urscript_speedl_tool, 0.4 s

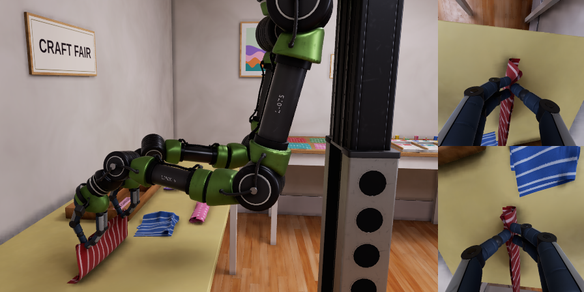R -306 417 1096, -18 98 4, 97 18 -18, 0, tips 0 -9 145, 12 6 147, -12 8 147. L -346 417 890, -18 98 4, -97 -19 14, 0, tips 0 8 146, 12 -8 147, -12 -6 147. Base. Camera 1326, 0 18 98, 100 -1 0

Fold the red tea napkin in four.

speedl(in_tool([-0.001, 0.096, 0.058, 0.27, -0.01, 0.01]), a=5) # right
rq_move(255) # right
set_thumb([0.000, 0.000, 0.000]) # right
set_index([0.000, 0.000, 0.000]) # right
set_middle([0.000, 0.000, 0.000]) # right
speedl(in_tool([0.003, -0.095, 0.056, -0.26, -0.01, 0.00]), a=5) # left
rq_move(255) # left
set_thumb([0.000, 0.000, 0.000]) # left
set_index([0.000, 0.000, 0.000]) # left
set_middle([0.000, 0.000, 0.000]) # left
set_base([0.000, 0.000, 0.000])
